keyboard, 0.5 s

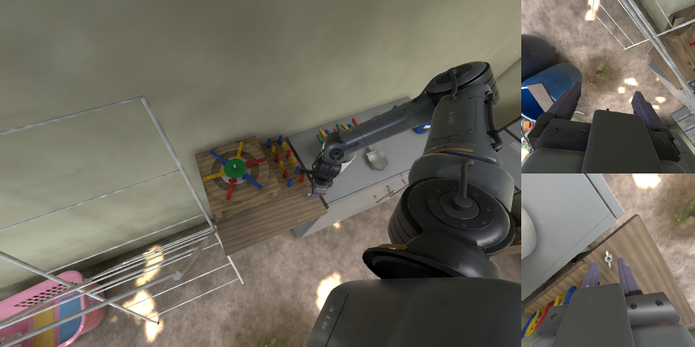R 225 789 339, 0 100 0, -10 0 -99, 36. L -275 278 -176, 0 100 0, 58 0 82, 94. Base. Head -55 62. Camera 833, 0 88 47, 100 0 0

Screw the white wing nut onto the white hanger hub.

R> f7
